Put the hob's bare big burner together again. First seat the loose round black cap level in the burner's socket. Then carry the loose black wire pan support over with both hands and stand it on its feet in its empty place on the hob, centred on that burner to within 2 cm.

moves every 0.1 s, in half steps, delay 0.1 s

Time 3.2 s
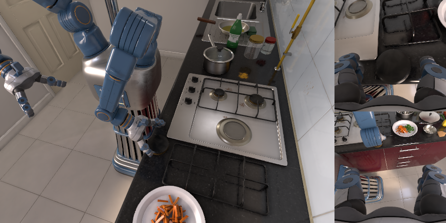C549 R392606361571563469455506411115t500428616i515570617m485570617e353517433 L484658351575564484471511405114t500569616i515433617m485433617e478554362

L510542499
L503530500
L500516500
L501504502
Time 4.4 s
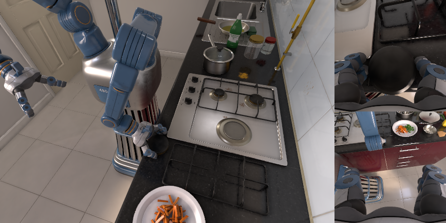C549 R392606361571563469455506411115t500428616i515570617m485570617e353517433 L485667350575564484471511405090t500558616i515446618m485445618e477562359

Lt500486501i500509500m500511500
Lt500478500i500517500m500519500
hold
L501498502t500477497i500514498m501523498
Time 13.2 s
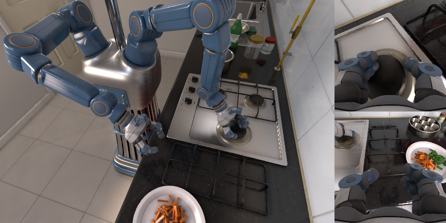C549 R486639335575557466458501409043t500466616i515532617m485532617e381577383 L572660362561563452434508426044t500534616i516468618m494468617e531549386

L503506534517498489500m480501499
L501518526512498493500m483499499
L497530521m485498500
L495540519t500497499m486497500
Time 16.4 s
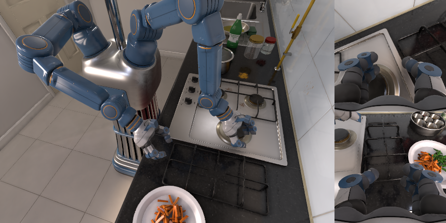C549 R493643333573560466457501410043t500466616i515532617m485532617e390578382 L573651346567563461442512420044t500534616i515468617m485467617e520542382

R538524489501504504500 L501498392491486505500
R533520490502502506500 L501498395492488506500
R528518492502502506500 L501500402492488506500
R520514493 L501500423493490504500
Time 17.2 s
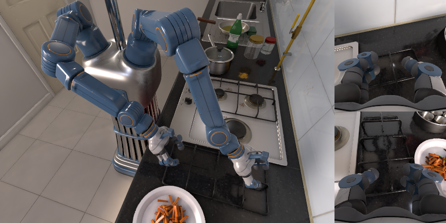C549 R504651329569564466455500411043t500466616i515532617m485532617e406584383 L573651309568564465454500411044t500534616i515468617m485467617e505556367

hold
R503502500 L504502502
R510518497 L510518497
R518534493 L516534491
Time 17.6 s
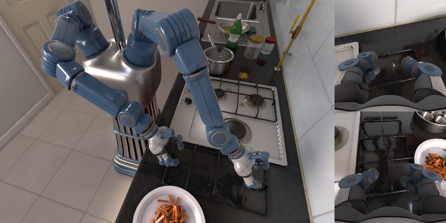C549 R505651329569564465455500411043t500466616i515532617m485532617e406584383 L573651309568564465455500411044t500534616i515468617m485467617e505556366

R519544492500502500500 L519544492
R518544493t500503500i500498500m500498500 L515544493t500497500i500503500m500502500
R513536497t500505500i500496500m500496500 L510538497t500494500i500505500m500504500
R506528498 L506528498498502501500
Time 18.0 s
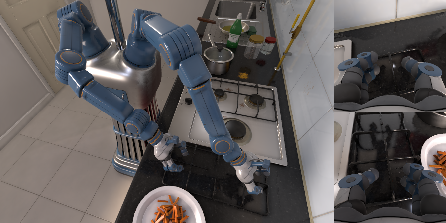C549 R509661328568564465454500411042t500467616i515532617m485532617e411593385 L577661307568564466455500411042t500533616i515469617m485468617e507565364

R502514499t500505500i500496500m500496500 Lt500495500i500505500m500504500
Rt500503500i500496500m500496500 L500504500m500504500
Rt500503499i500498500m500498500 Lt500497499i500502500m500501500
Rt500502500 Lt500494498i500504499m500504499
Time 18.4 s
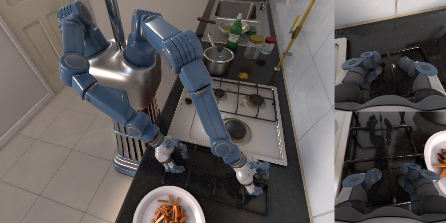C549 R509663327568564465454500411034t500472616i515528617m485528617e413597386 L578663307568565465454500411033t500528616i515473617m485472617e509569364

Rt500505500i500496500m500496500 Lt500495500i500505500m500504500
Li500505500
Rt500504500i500496500m500496500 Lt500497501i500504501m500504501
Rt500505500i500495500m500495500 Lt500496500i500505500m500504500
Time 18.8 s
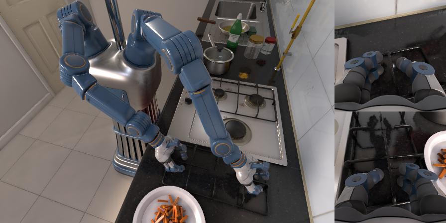C549 R509663327568564465454500411027t500476616i515525617m485525617e413597386 L578663307568565465454500411025t500523616i515477617m485475617e509569364

Rt500505500i500495500m500495500 Lt500495500i500505500m500505500
Rt500505500i500495500m500495500 Lt500495500i500506500m500505500
Rt500505500i500495500m500495500 Lt500495500i500506500m500505500
Rt500505500i500495500m500495500 Lt500495500i500506500m500505500
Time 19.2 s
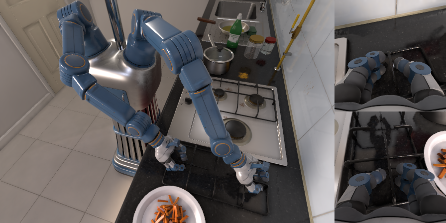C549 R509663327568564465454500411016t500481616i515520617m485520617e413597386 L578663307568565465454500411015t500518616i515482618m485480618e509569364

Rt500505500i500495500m500495500 Lt500495500i500508502m500505500
Rt500505500i500495500m500495500 Lt500495500i500508502m500505500
Rt500505500i500494502m500494502 Lt500500499i500508500m500507503
Rt500505500i500493502m500493502 Lt500501499i500503499m500507502
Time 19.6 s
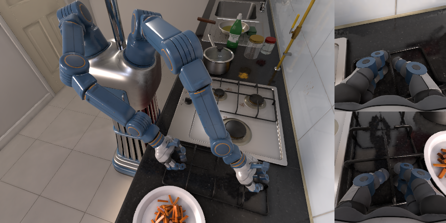C549 R509663327568564465454500411007t500486616i515516618m485516618e413597386 L577663307568565465454500411007t500514617i515487621m485484618e509569364

Rt500500499i500492501m500492501 Lm500508500
Rt500499500 Lt500497499i500503499
Rt500502499 Lt500491496i500507497m500507496
Rt500509496i500494496m500494496 Lt500485491i500511494m500510493
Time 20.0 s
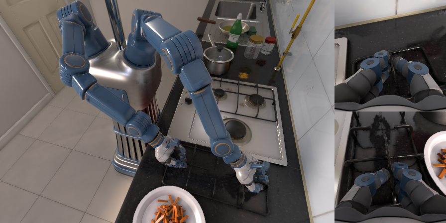C549 R509663327568564465454500411000t500487616i515510621m485510621e413597386 L578663307568564465454500411004t500516617i515490621m485491620e509569364

Rt500515492i500491494m500491494 Lt500483489i500515492m500511492
Rt500517488i500488492m500488492 Li500516491m500507494
Rt500515489m500491494 Lt500486491m500504497
Ri499485491 Lt500487491
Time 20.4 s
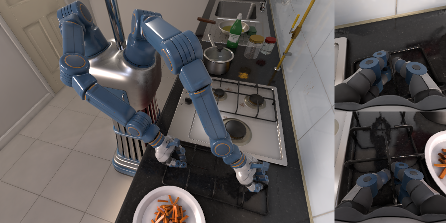C549 R509664328569564465454500411000t500491615i516510620m484507618e413598386 L578664307568565465454499411000t500513615i515488621m485500614e508569364

Rm501492496 Lm500502499
hold
R500494500 L501494502
R500476503 L503476503
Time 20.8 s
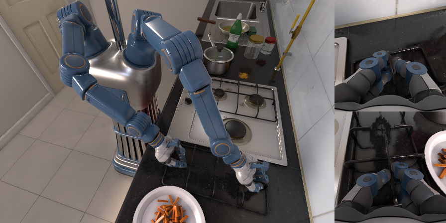C549 R509664328569564465454500411000t500491615i516510620m484507619e413598386 L577663307568564465455499411000t500513615i515488621m484500614e508569364

R505454509 L506452508
R514434522 L514432522
R522430539i497486492m502490494 L523428540i502518490
R535452560t500512491i495494497m504486492 L536448561i500516491m503504497
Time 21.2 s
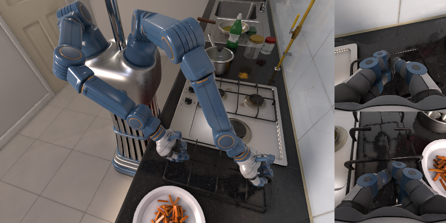C549 R511653331569564465455500411000t500492614i518504617m483510620e412589385 L580653310568564465454500411000t500512615i517492619m481498615e509561366

R544480578501500502500i494496497 L547476578500500500500i498511494m504505497
R551494585i494496498m504484491 L551494585t500492494i496506496m504506495
R551496582 L550496584t500492496i498506497m504510496
R550496584t500511492i494496498m504483490 L550496584
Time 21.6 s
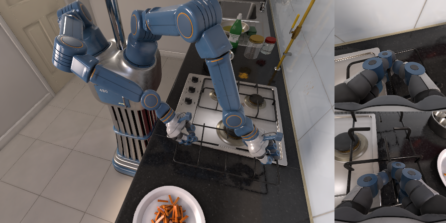C549 R521649347569564466455500411000t500493614i518504617m483511620e416581386 L590649327568564465454500411000t500507612i517500615m481497616e519551376

R550496584 L550496584m504511494
R550498584i493498498m505482489e534520513 L551496585t500491495i498507496m504515491e529490531
R548500582e538520515 L550500584t500489494i498508495m504518489e544494549
R542514575501502502500e542524519 L545512575e555506556
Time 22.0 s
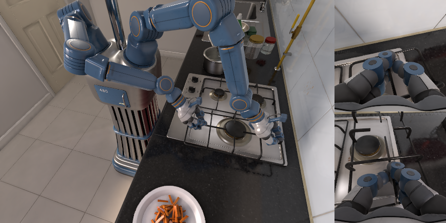C549 R532649365569564465455500411000t500493614i518503617m484511620e422585387 L601649345568564464454500411000t500507613i518500615m480495618e530548386

R538528567 L541524567500498500500e546518542
R525538542i492498499 L525536542e530528520
R509538516e520520512 L508536519t500489492m506513491e519532505
R501524504e514508507 L498520504
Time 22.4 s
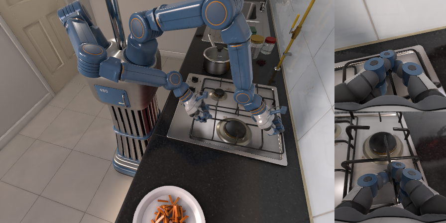C549 R539654376569564465455500411000t500493614i517504617m484510620e430591391 L608655356568564464454500411000t500507614i518502614m479498616e540552395

R498506501i491498499m506482489e508496504 L497504503
hold
hold
R498500501500502503500m507482488 L497498500m507510493
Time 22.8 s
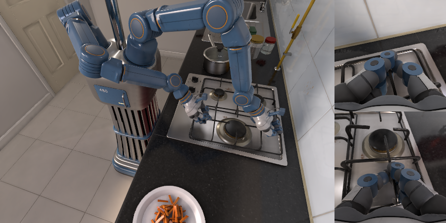C549 R539657377569564465455500411000t500493614i517503617m483511620e431592392 L608658357568564464454500411000t500507614i519504613m479500615e541554395

R500502500494502505500 L499500498495498504500
R501506502488502505500i490499499 L500504500488498505500
R503508503488502505500 L500506503488498505500
R501508504491502505500e518494509 L498506501491498505500
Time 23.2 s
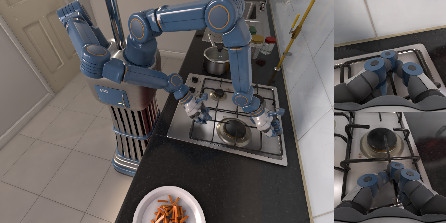C549 R540658376568563462455496411000t500493614i517503617m484510620e432593393 L608659356567563462454495411000t500507614i519504613m480500615e543555397

R498508501495502504500e516490507 L497506500494498502500
R499510498e509492505 L497506500
R498512501i489500499m508482488e512498505 L497508503
R500510500 L500508503
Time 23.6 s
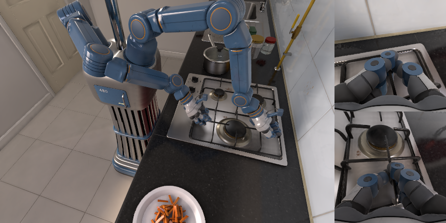C549 R540661377567562460455491411000t500493614i517503617m484510620e434592394 L608661356567562459454490412000t500507614i519505612m480500615e545557399

R499510498 L500508503
R499510498 L498510501
R499510496 L497510500
R499498498 L498496501t499488492
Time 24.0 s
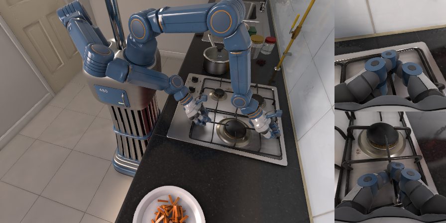C549 R540663377567562460455491411000t500493614i517503617m485510619e435593394 L608663356567562459454490412000t500506614i520506611m481501615e545559398

R500498497i487501499 L500492500
hold
hold
hold
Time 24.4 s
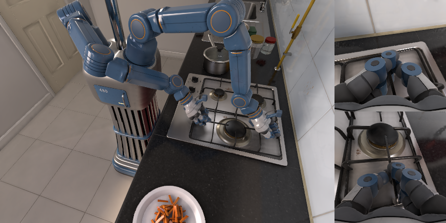C549 R540662377567562460455491411000t500493614i517504617m485510619e435593394 L608663356567562459454490412000t500505614i520506611m481501615e545559398

Rt501511492i487501500m507481487
R499500496t500506496i496500501m503488494 L498498501501500502500t500493495i498501499m502505497
Rt500501499i499500500m500498499 Lt500499500i499500500m501500500
R499500496498502501500t500499500i500503497m500501497 Lt500501500i500499501m500499501
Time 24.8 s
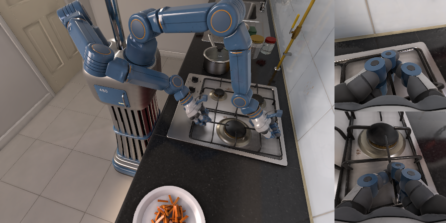C549 R540662377567562460455491411000t500493614i517503617m485511620e435593394 L608662356566562458454491412000t500505614i520506611m480501615e545559398

Rt500499499i499504498m501503498 Lt500502500m501499501
Rt500498500i499505498m501503497 Lt500502499i500498501m501498501
Ri499506501m501506500 Lt500503500i499498502m501498501
Rt500490500i499513501m500509499 Lt500511501i499492504m502493501
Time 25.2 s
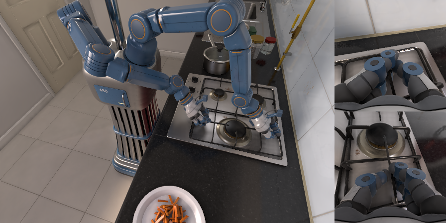C549 R540662377567562459454490412000t500490615i517507615m485513618e435593394 L608662356566562459454491412000t500507614i521505612m480499616e545559398

Rt500482500i499514502m500514500 Lt500514501i498478504m503479498
Rt500476500i499521502m500517500 Lt500520502i497470504m504469495
Rt500480500i499519501m500518500 Lt500517501i495459503m503471501
Rt500486501i499516501m500513500 Lt500518500i496457499m502476502
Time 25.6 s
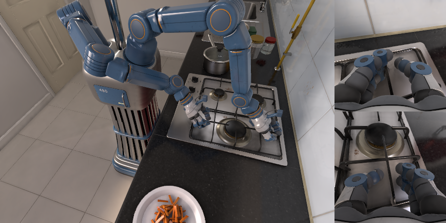C549 R540662376566562459454490412028t500473615i516522617m485526617e435593394 L608662356566562459454491412013t500522616i520491614m483483614e545558398

Rt500493501i500511500 Li496472500
R498500501 Li498489501m501493502
R498500501 Li499500503
R498492501i500502500 L498492501i499504503
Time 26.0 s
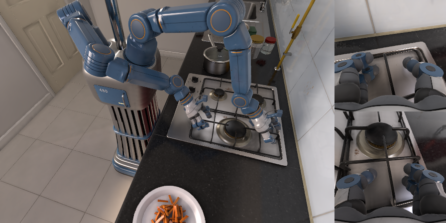C549 R540662377566562459454490412049t500463616i515534617m485535617e435593394 L608662356566563459454491412050t500536616i516460615m484466617e545559398

R495474504 L495474504i500504501
R488452507 L488452507
R478434514 L479432512
R469426519 L471426519i500501500
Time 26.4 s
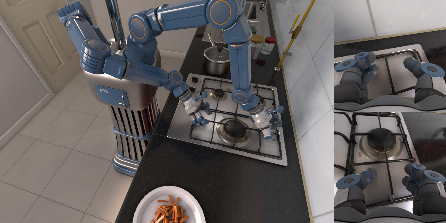C549 R539657378566562459454490412050t500463616i516536617m485536617e433588393 L607657357566563459454491412051t500537616i515464617m485465618e544553399

R464428522 L465428524
R467440523e464458486 L466440521
R474456516 L474456516
R485472510 L483474511
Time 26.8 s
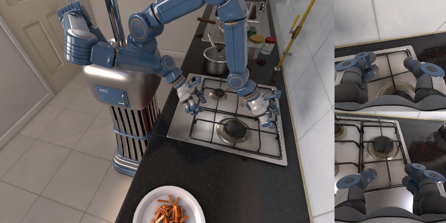C549 R530641383566562459454490412050t500463616i516536617m485536617e426577389 L599641362566563459454491412050t500537616i515464617m485465618e538538404

R494488505 L494490505
hold
hold
hold
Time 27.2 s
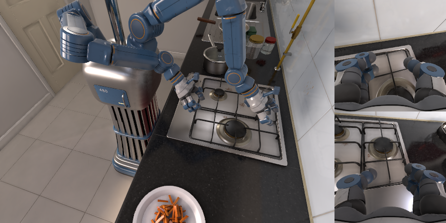C549 R529639383566562459454490412050t500463616i516536617m485536617e424574389 L598639363566563459454491412050t500537616i515464617m485465618e536535406

hold
hold
L500500500
hold
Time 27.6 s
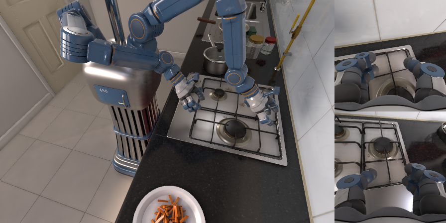C549 R529639383566562459454490412050t500463616i516536617m485536617e424574389 L598639363566563459454491412050t500537616i515464617m485465618e536535406

hold
hold
hold
hold
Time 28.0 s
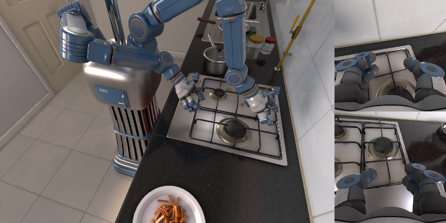C549 R529639383566562459454490412050t500463616i516536617m485536617e424574389 L598639363566563459454491412050t500537616i515464617m485465618e536535405

hold
hold
hold
hold
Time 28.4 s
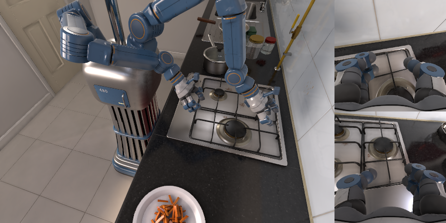C549 R529639383566562459454490412050t500463616i516536617m485536617e424574389 L598639363566563459454491412050t500537616i515464617m485465618e536535405

hold
hold
hold
hold
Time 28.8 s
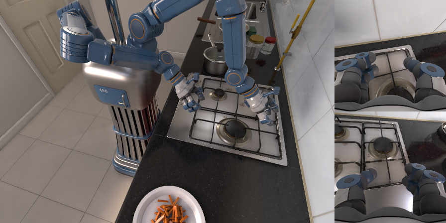C549 R529639383566562459454490412050t500463616i516536617m485536617e424574389 L598639363566563459454491412050t500537616i515464617m485465618e536535405

hold
hold
hold
hold
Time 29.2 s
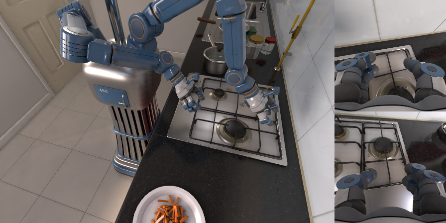C549 R529639383566562459454490412050t500463616i516536617m485536617e424574389 L598639363566563459454491412050t500537616i515464617m485465618e536535405

done
